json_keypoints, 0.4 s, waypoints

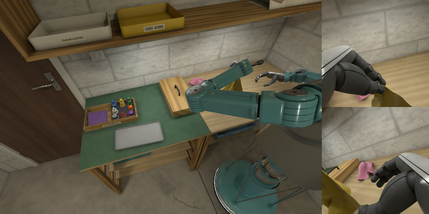R 461 -170 936, -16 93 -34, 99 17 0, 50, tips 15 15 124, 21 79 125, 4 79 126. L 476 55 1056, 13 -55 -82, -99 -10 -9, 0, tips 14 -43 125, 22 -50 126, 3 -50 126. Base. Camera -122 677 1609, 65 -14 -75, -27 -96 -6
{"right": {"points": [479.6, -280.9, 977.5, 426.4, -175.7, 936.3, 495.0, -163.9, 936.6], "thumb": [14.9, 14.5, 124.4], "index": [21.1, 78.9, 125.3], "middle": [4.2, 79.3, 125.6]}, "left": {"points": [460.4, 121.0, 1155.2, 466.3, 53.6, 1055.6, 486.1, 55.5, 1057.4], "thumb": [13.6, -42.5, 125.4], "index": [21.8, -50.2, 125.6], "middle": [2.8, -50.1, 125.8]}, "base": [0.0, 0.0, 0.000]}

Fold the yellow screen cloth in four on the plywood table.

{"right": {"points": [479.7, -281.1, 977.7, 426.3, -175.9, 936.4, 495.2, -164.0, 936.7], "thumb": [15.0, 14.3, 124.4], "index": [21.1, 79.1, 125.4], "middle": [4.2, 79.4, 125.5]}, "left": {"points": [470.6, 109.4, 1188.8, 468.4, 27.6, 1100.5, 488.3, 28.7, 1101.3], "thumb": [17.6, -70.0, 114.1], "index": [19.3, -31.5, 117.1], "middle": [4.7, -40.2, 120.5]}, "base": [0.0, 0.2, 0.000]}
